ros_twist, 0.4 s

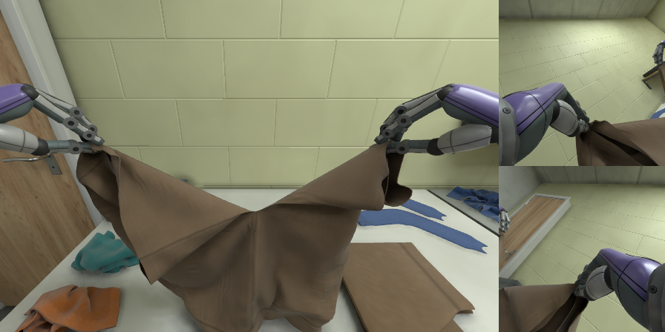R 469 -210 1213, 65 46 -61, 50 35 80, 0, tips 16 39 125, 22 53 126, 10 55 127, -12 47 121. L 471 241 1213, 65 -46 -60, -49 35 -80, 0, tips 14 -38 125, 21 -50 125, 3 -49 127, -12 -47 122. Base. Head 0 25. Camera 191 0 1302, 91 0 -42, 0 -100 0

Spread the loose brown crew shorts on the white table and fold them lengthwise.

right_twist: {linear: {x: 0.108, y: 0.001, z: -0.066}, angular: {x: -0.04, y: 0.07, z: 0.00}}
right_gripper: {position: 0.000}
right_thumb: {thumb_x: 0.000, thumb_y: 0.000, thumb_z: 0.000}
right_index: {index_x: 0.000, index_y: 0.000, index_z: 0.000}
right_middle: {middle_x: 0.000, middle_y: 0.000, middle_z: 0.000}
right_ring: {ring_x: 0.000, ring_y: 0.000, ring_z: 0.000}
left_twist: {linear: {x: 0.109, y: 0.000, z: -0.066}, angular: {x: 0.05, y: 0.05, z: 0.01}}
left_gripper: {position: 0.000}
left_thumb: {thumb_x: 0.000, thumb_y: 0.000, thumb_z: 0.000}
left_index: {index_x: 0.000, index_y: 0.000, index_z: 0.000}
left_middle: {middle_x: 0.000, middle_y: 0.000, middle_z: 0.000}
left_ring: {ring_x: 0.000, ring_y: 0.000, ring_z: 0.000}
cmd_vel: {linear: {x: 0.000, y: 0.000}, angular: {z: 0.000}}
head: {pan: 0.00, tilt: 0.00}
